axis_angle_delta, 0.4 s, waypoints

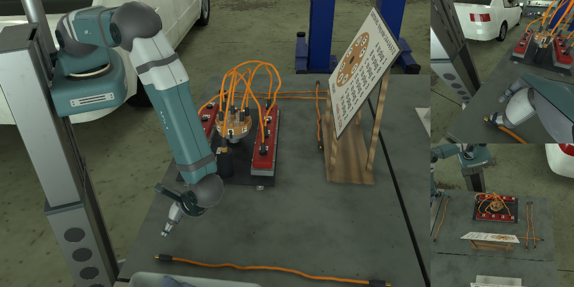R 176 -357 950, -59 2 -80, 39 89 -26, 17, tips 15 25 125, 15 69 126, 6 44 74. Base. Camera 150 -1088 1660, 19 82 -55, 96 -27 -7

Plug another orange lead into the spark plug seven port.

position: -0.4 1.5 -5.3; rotation: 0.94 0.11 0.33 13.0; thumb: 0.0 0.0 0.0; index: 0.0 0.0 0.0; middle: 0.0 0.0 0.0
base: 0.0 0.0 0.0
